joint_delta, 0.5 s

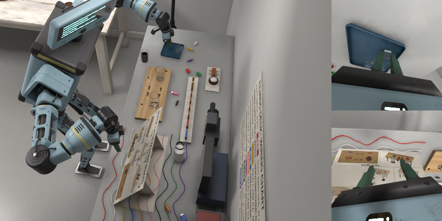R joints 77 81 -40 132 88 -95 33, 383 -365 181, 13 3 -99, -25 97 0, 72. L joints 89 76 -78 92 77 -61 21, 509 518 24, 25 1 -97, -5 100 0, 19. Torso joints 403. Base. Camera 688 -1107 1492, -7 59 -80, 99 15 2

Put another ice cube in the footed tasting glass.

R500500500499500500500500 L547500544607485391591497
